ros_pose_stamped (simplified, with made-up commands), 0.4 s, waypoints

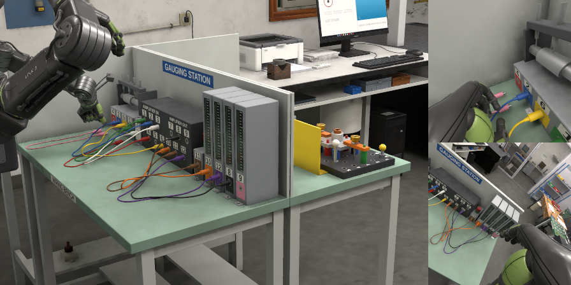R 301 -166 441, 0 0 -100, 100 0 0, 96, tips 15 -12 123, 21 106 124, 4 106 125, -13 107 122, -28 104 102. L 564 494 59, 42 2 -91, 0 -100 -2, 6, tips 17 -32 106, 18 -63 108, 6 -43 70, -10 -41 60, -22 -40 55. Base. Camera -256 -1625 710, 49 81 -31, 85 -53 -3
right_pose: {position: {x: 0.3008, y: -0.1657, z: 0.4407}, orientation: {x: 0.707, y: 0.707, z: 0.000, w: 0.000}}
right_gripper: {position: 0.0960}
right_thumb: {thumb_x: 0.0150, thumb_y: -0.0120, thumb_z: 0.1231}
right_index: {index_x: 0.0211, index_y: 0.1056, index_z: 0.1242}
right_middle: {middle_x: 0.0040, middle_y: 0.1063, middle_z: 0.1253}
right_ring: {ring_x: -0.0125, ring_y: 0.1067, ring_z: 0.1216}
right_little: {little_x: -0.0281, little_y: 0.1044, little_z: 0.1022}
left_pose: {position: {x: 0.5638, y: 0.4937, z: 0.0590}, orientation: {x: -0.977, y: 0.001, z: -0.213, w: 0.010}}
left_gripper: {position: 0.0058}
left_thumb: {thumb_x: 0.0170, thumb_y: -0.0320, thumb_z: 0.1061}
left_index: {index_x: 0.0177, index_y: -0.0625, index_z: 0.1083}
left_middle: {middle_x: 0.0060, middle_y: -0.0430, middle_z: 0.0695}
left_ring: {ring_x: -0.0101, ring_y: -0.0412, ring_z: 0.0604}
left_little: {little_x: -0.0218, little_y: -0.0402, little_z: 0.0547}
base: {forward: 0.0000, left: 0.0000, turn_left: 0.000}

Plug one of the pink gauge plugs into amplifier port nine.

right_pose: {position: {x: 0.3019, y: -0.1653, z: 0.4404}, orientation: {x: 0.707, y: 0.707, z: -0.001, w: 0.000}}
right_thumb: {thumb_x: 0.0149, thumb_y: -0.0120, thumb_z: 0.1231}
left_pose: {position: {x: 0.5423, y: 0.5040, z: 0.0577}, orientation: {x: -0.974, y: -0.005, z: -0.226, w: 0.009}}
left_gripper: {position: 0.0062}
left_thumb: {thumb_x: 0.0171, thumb_y: -0.0318, thumb_z: 0.1062}
left_index: {index_x: 0.0176, index_y: -0.0624, index_z: 0.1082}
left_middle: {middle_x: 0.0061, middle_y: -0.0433, middle_z: 0.0743}
left_ring: {ring_x: -0.0101, ring_y: -0.0404, ring_z: 0.0646}
left_little: {little_x: -0.0218, little_y: -0.0402, little_z: 0.0577}
base: {forward: 0.0002, left: 0.0000, turn_left: 0.000}
